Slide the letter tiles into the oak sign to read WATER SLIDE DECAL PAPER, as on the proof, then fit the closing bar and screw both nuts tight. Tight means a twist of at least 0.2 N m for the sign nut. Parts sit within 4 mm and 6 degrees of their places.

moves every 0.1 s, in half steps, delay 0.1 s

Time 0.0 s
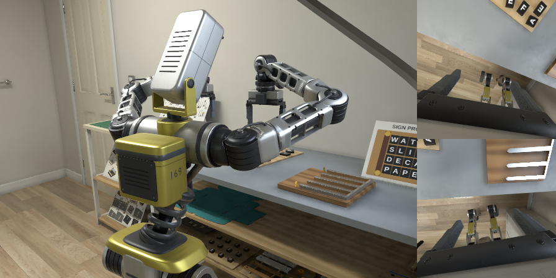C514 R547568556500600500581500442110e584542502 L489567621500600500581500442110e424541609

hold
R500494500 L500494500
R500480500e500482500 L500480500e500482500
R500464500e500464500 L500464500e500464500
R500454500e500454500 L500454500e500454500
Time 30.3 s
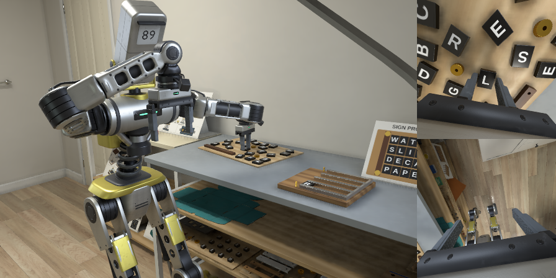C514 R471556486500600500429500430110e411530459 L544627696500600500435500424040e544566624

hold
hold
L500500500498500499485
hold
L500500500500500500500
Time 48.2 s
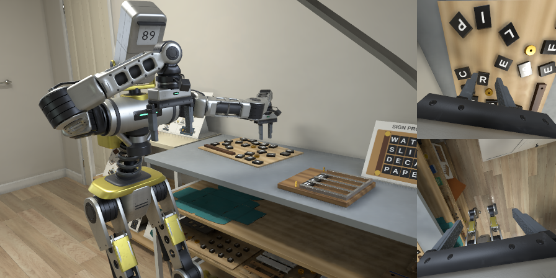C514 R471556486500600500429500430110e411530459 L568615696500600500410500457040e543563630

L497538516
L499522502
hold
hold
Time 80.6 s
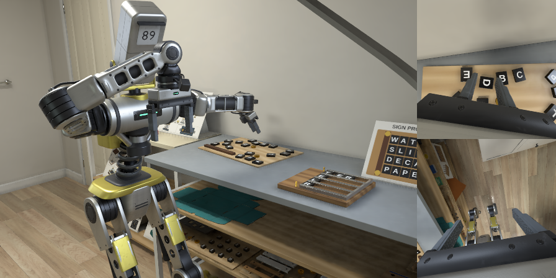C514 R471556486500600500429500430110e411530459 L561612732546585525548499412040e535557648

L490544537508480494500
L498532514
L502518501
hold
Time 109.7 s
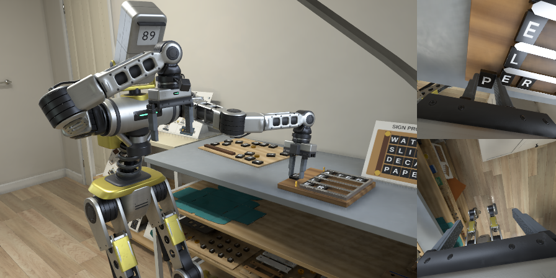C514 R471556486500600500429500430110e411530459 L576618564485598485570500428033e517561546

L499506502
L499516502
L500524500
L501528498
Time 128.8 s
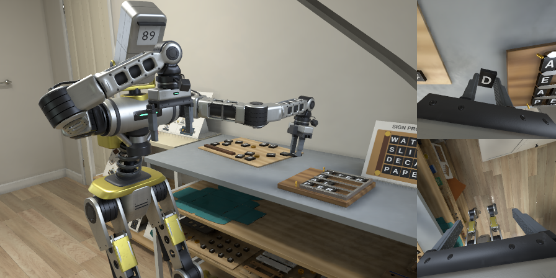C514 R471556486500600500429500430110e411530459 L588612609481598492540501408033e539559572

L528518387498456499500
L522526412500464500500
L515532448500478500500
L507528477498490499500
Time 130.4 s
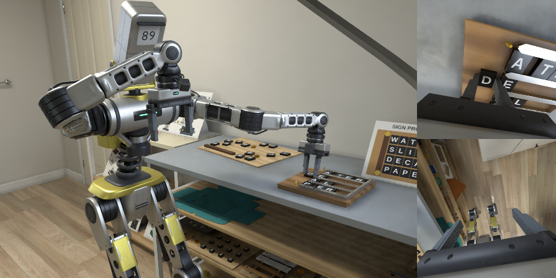C514 R471556486500600500429500430110e411530459 L595624581485598485569500428033e536562566

L522504478
L526504473
L526504473
L525504474
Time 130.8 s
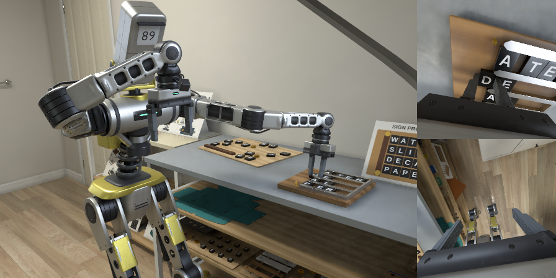C514 R471556486500600500429500430110e411530459 L599624577485598486569500428033e538562569

L519504479
L513504487
L506504494
L503504497
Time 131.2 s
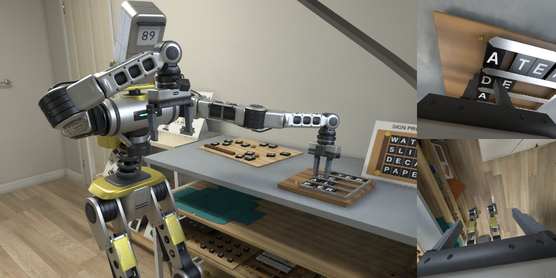C514 R471556486500600500429500430110e411530459 L603624574485598485569500428033e540562573

hold
hold
L500500500
hold
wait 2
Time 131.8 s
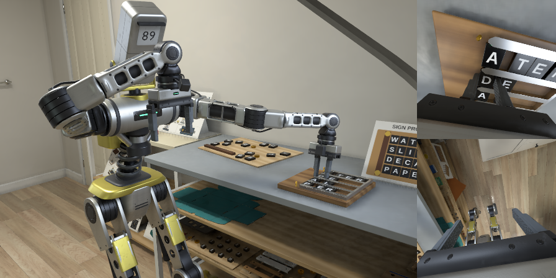C514 R471556486500600500429500430110e411530459 L603624574485598485569500428033e540562573

L500500500500500500515
L500502500500500500507
hold
hold
hold
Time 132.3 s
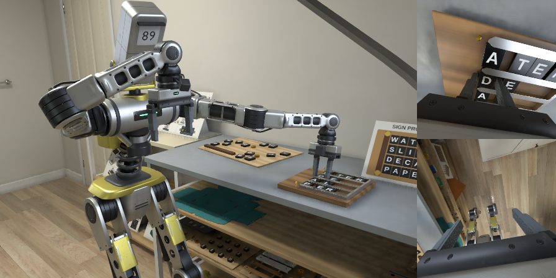C514 R471556486500600500429500430110e411530459 L603624574485598485569500428040e540562573

L501490498
L501476498
L500456500
L499440504502502501500
L497446522503510499500
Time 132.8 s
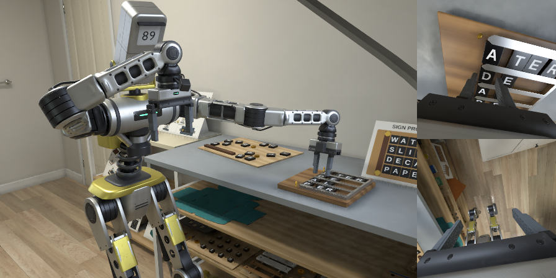C514 R471556486500600500429500430110e411530459 L603619573485598485569500428040e540559572

L492472550503524497500
L488494584503538497500
L483502610504552495500e505508510
L480502626504560493500
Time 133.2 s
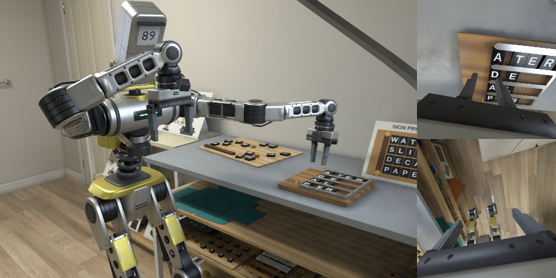C514 R471556486500600500429500430110e411530459 L601612584485598490556500417040e540557572

L479500630502562492500
L481500630502562492500
L481502630502562492500
L481502630502564492500
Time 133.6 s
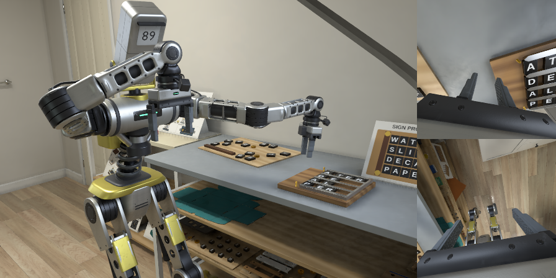C514 R471556486500600500429500430110e411530459 L597612615489599498510499400040e542561578

L482500629501564492500e520504555
L482500627498562493500
L482500627498562493500
L483504625498562493500
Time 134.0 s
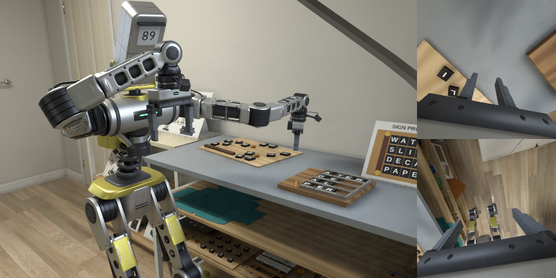C514 R471556486500600500429500430110e411530459 L593612639494600501469500405040e545562588

L484510617498558493500
L486526594497546495500
L491544562497532497500
L496546532499518497500
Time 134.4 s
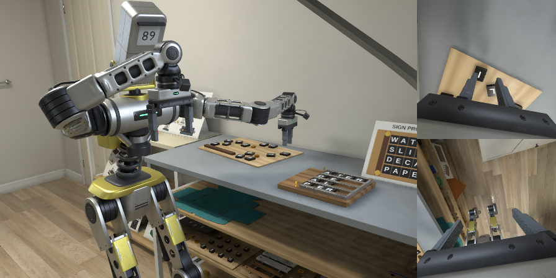C514 R471556486500600500429500430110e411530459 L590615664499600501434500425040e547564606

L498534512
L500518500
L501506498
hold
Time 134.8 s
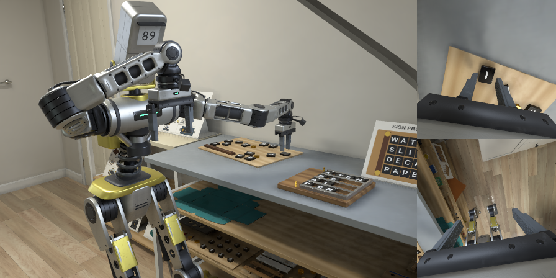C514 R471556486500600500429500430110e411530459 L589622668500600500428500431040e546567610

hold
L500510500
L500522500
L502526501
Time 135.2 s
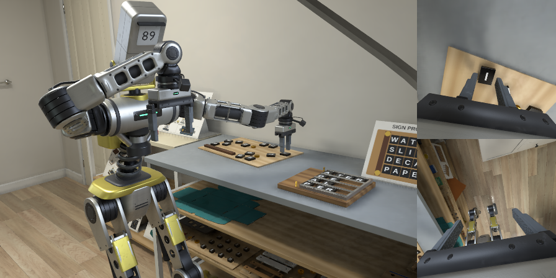C514 R471556486500600500429500430110e411530459 L589624668500600500428500430040e546568610

L502524501
L500514500
hold
hold
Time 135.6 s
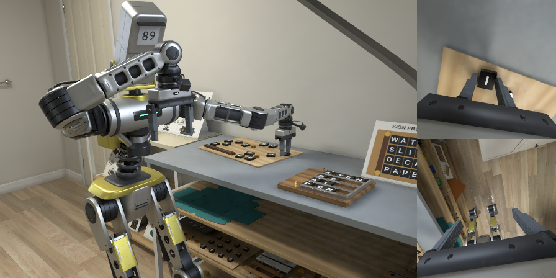C514 R471556486500600500429500430110e411530459 L589628668500600500428500430040e546570610

hold
L500500500500500500485
hold
hold
hold
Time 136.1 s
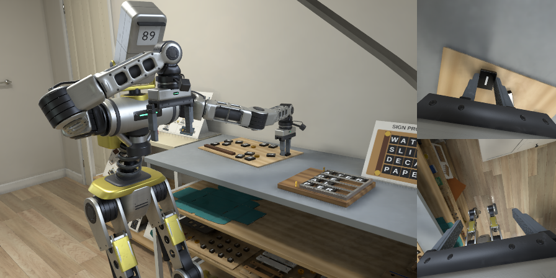C514 R471556486500600500429500430110e411530459 L589628668500600500428500430033e546570610

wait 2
L500494500
L500482500
L500458500e506476496
L500432500e508462494
L500430494500504500500
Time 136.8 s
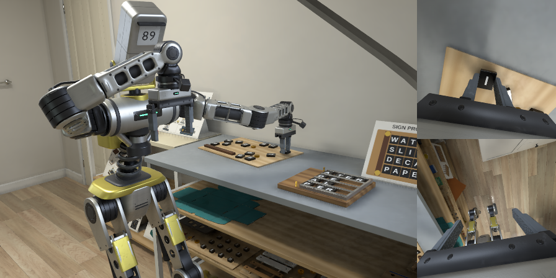C514 R471556486500600500429500430110e411530459 L589621668500600500428500430033e547565609

L502450482500510500500
L504476455499524502500
L505492420499542502500
L508500391500556500500
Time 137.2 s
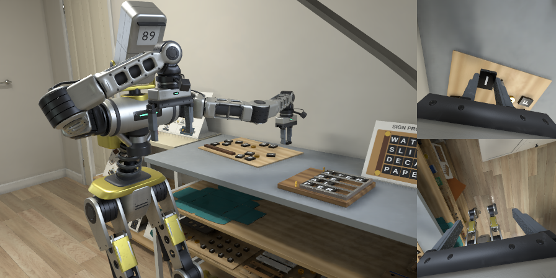C514 R471556486500600500429500430110e411530459 L590612661500600500420500440033e547563600

L508500377500564500500
L508500370499568502500
L509500368500570500500
L509502368500570500500e465504413
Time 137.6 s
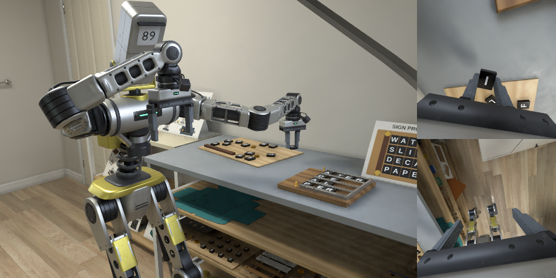C514 R471556486500600500429500430110e411530459 L591612638500600500402500478033e544566584

L509500368500568500500e462500421
L509500368499568502500e461500431
L509500368499570502500
L509506375498566499500
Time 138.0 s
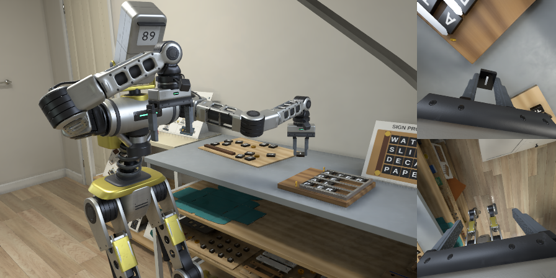C514 R471556486500600500429500430110e411530459 L593612606500600501407499536033e533567564

L507518387498560499500
L505528413500546500500
L502532448500528500500
L501526477500512500500
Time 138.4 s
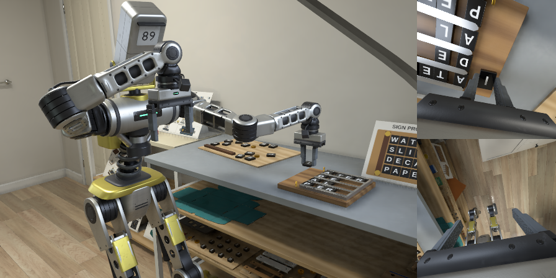C514 R471556486500600500429500430110e411530459 L595615585500600501426499568033e528569558

L501514492
L501504498498500499500
hold
hold
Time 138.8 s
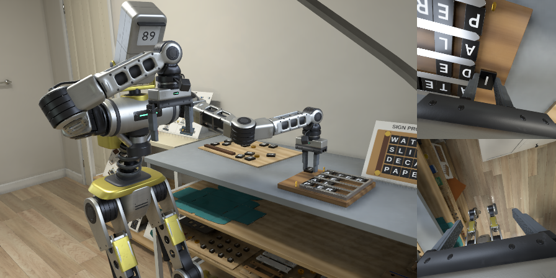C514 R471556486500600500429500430110e411530459 L595619582500600500430500572033e527571558

hold
L501506503
L501514503
L501524503
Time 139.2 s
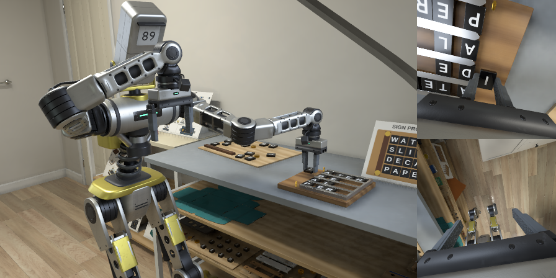C514 R471556486500600500429500430110e411530459 L595620582500600500430500572033e527571558

L500528500
L503520499
L504508493
L511504487
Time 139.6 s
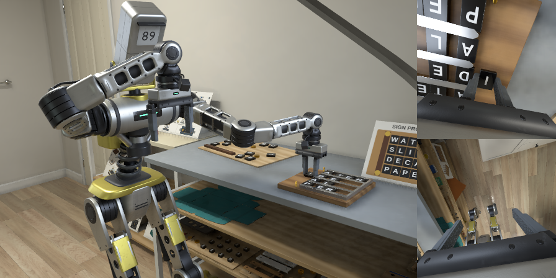C514 R471556486500600500429500430110e411530459 L595624582500600500430500572033e527573559

L519504481
L525504474
L528504473e513482511
L526504473e517486514
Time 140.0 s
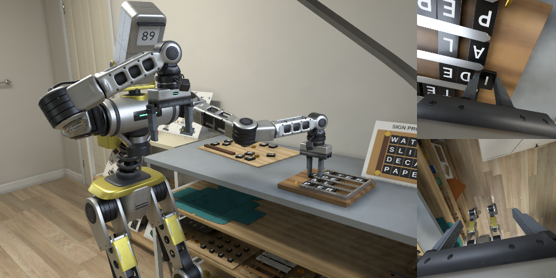C514 R471556486500600500429500430110e411530459 L599624578500600500430500572033e529572560

L522504478e514494515
L516504484e510494509
L509504490
hold
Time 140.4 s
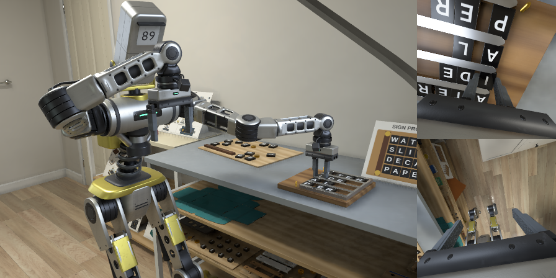C514 R471556486500600500428500430110e411530459 L603624574500600500430500572033e532569563

hold
L500500500
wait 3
L500502500500500500514
L500502500500500500507
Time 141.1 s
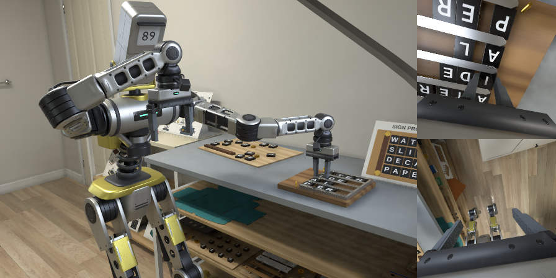C514 R471556486500600500429500430110e411530459 L603624574500600500430500572034e532569563

L500500500
L500486500
L501470498
L502452501
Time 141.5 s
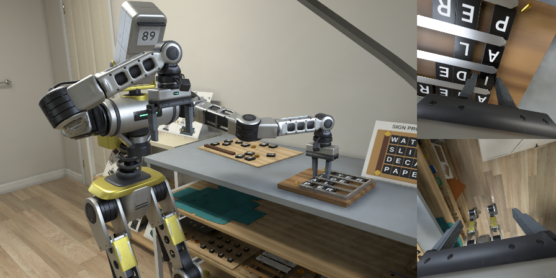C514 R471556486500600500429500430110e411530459 L603622574500600500430500572040e532568562

L498438506500496500500
L490450530500480500500
L480478557502464501500
L470498587502444501500e500506500
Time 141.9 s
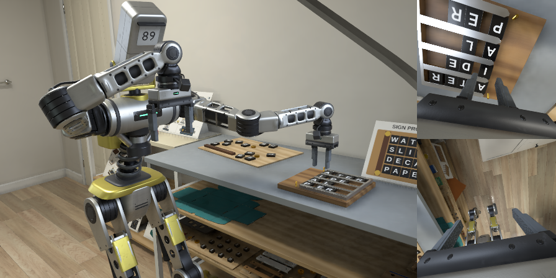C514 R471556486500600500429500430110e411530459 L602612577500600500426500567040e532564561

L463502608500430500500e503506505
L459498621500422500500e512504516
L456500624500420500500
L456500624500420500500
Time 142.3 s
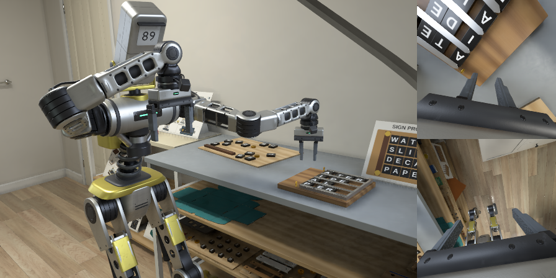C514 R471556486500600500429500430110e411530459 L594612602501600500401500517040e534566564

L456500624499420502500
L458500625501420503500
L458500625502420501500
L458500623500420500500e531494567
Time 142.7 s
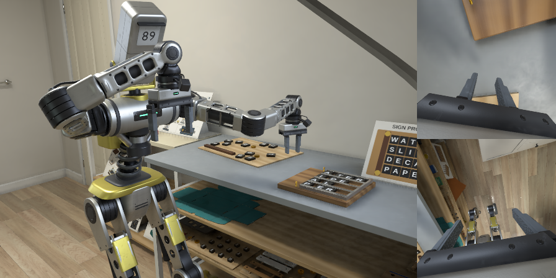C514 R471556486500600500429500430110e411530459 L584612629500600500409500458040e540567575

L456500623500420500500e531486573
L458504619500424500500
L461510614502428501500
L471528589502444501500
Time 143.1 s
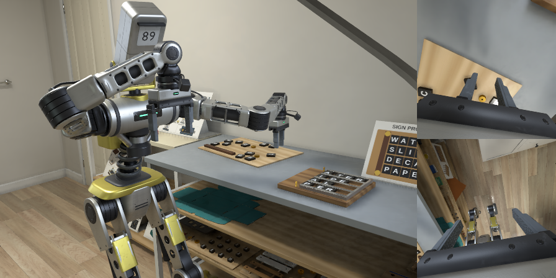C514 R471556486500600500429500430110e411530459 L575612655500600500448500415040e546565592

L480546557500462500500
L490544526500482500500
L497530510502494501500
L502516501
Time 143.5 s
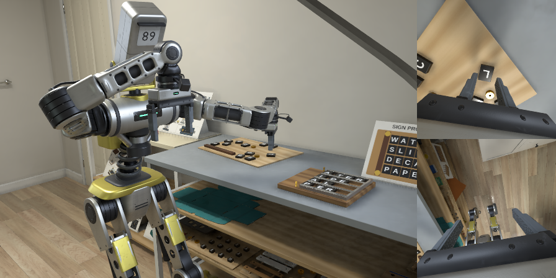C514 R471556486500600500429500430110e411530459 L571621666500600500470500405040e546568598

L501506498
hold
hold
L500510500
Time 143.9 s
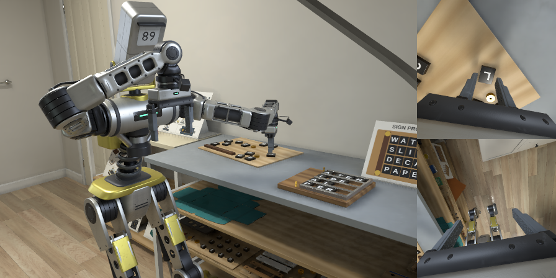C514 R471556486500600500429500430110e411530459 L572622666500600500470500405040e546569598

L500522500
L500526500
L500524500
L500514500
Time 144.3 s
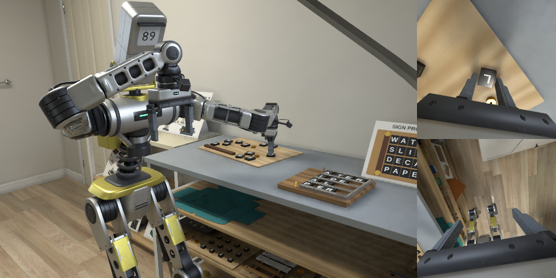C514 R471556486500600500429500430110e411530459 L572627666500600500470500405040e545571598

hold
hold
L500500500500500500485
hold
hold
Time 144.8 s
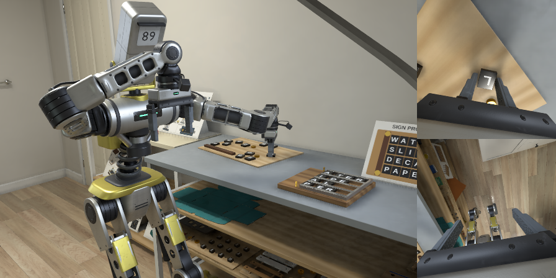C514 R471556486500600500429500430110e411530459 L572627666500600500470500405033e545571598

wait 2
L500500500500500500490
L500498500
L500488500
L500472500
L500446500
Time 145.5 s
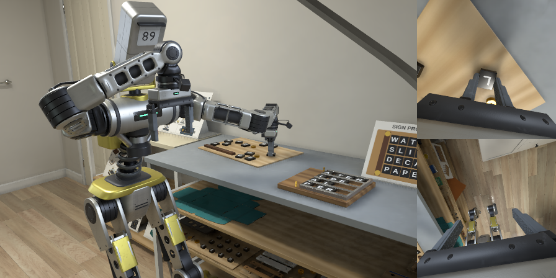C514 R471556486500600500429500430110e411530459 L572626666500600500470500405033e545571598

L501426498500502500500
L502438488498508499500
L507464471498520499500
L518486438500544500500
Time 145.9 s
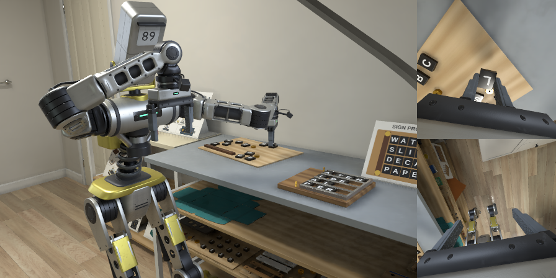C514 R471556486500600500429500430110e411530459 L572612663500600500463500407033e546566596

L528496406500566500500e484502426
L533498385500580500500e476504412
L534500376500588500500e469506412
L535502373500592500500e465510419
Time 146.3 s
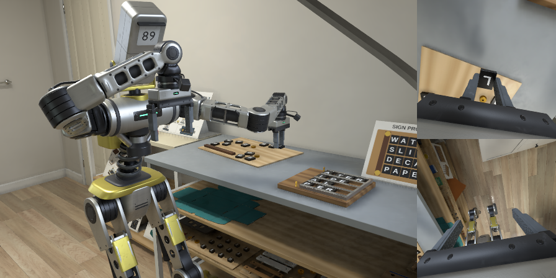C514 R471556486500600500429500430110e411530459 L579612640500600500419501442033e541567579

L537500371499592502500e463506427
L537500373500590500500e464502436
L537500373500590500500e465502445
L537500373500590500500e465500451
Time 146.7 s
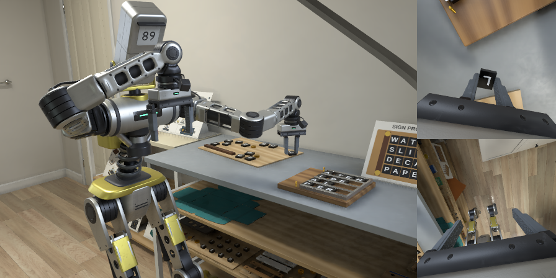C514 R471556486500600500429500430110e411530459 L586612616500600500400500498033e535568567

L536502375500590500500
L533512385498584499500
L529522398498572499500
L520530431498548499500
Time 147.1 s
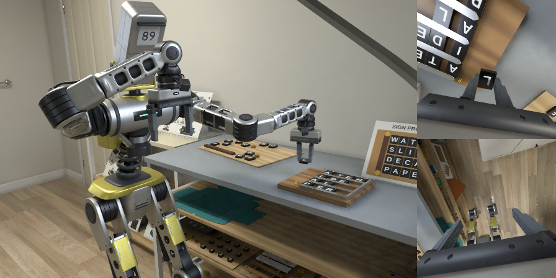C514 R471556486500600500429500430110e411530459 L594614587500600500422500563033e528569558

L512532464500526500500
L504522489
L501508498
L500500500498500499500
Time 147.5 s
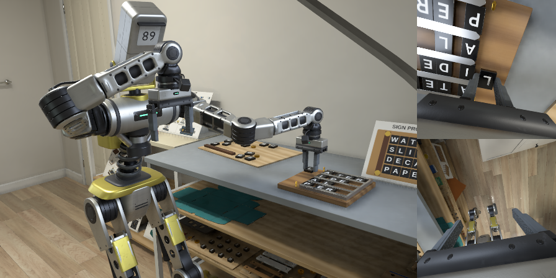C514 R472556486500600500429500430110e411530459 L595619582500600501430499572033e528571558

hold
hold
L499506502
L499514502
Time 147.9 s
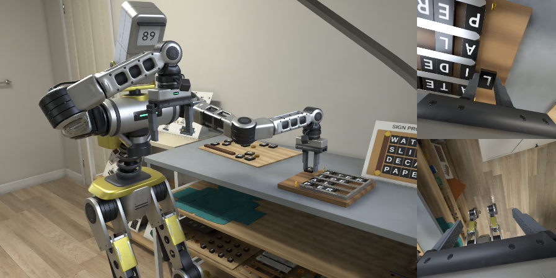C514 R471556486500600500429500430110e411530459 L595619582500600500431500572033e528571558

L499526502
L500530500
L503520499
L506508496
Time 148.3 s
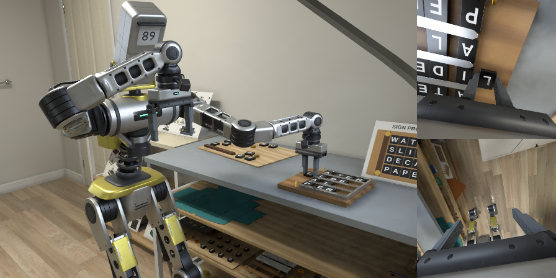C514 R471556486500600500429500430110e411530459 L595624582500600500431500572033e527573559

L510504489
L517504480
L525504474500500500500
L528504473
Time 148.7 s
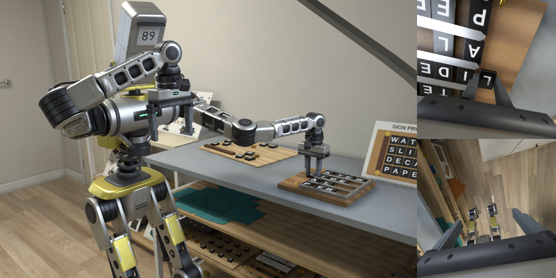C514 R471556486500600500429500430110e411530459 L599624579500600500430500572033e529572560

L526504473
L523504476
L516504484
L509504490
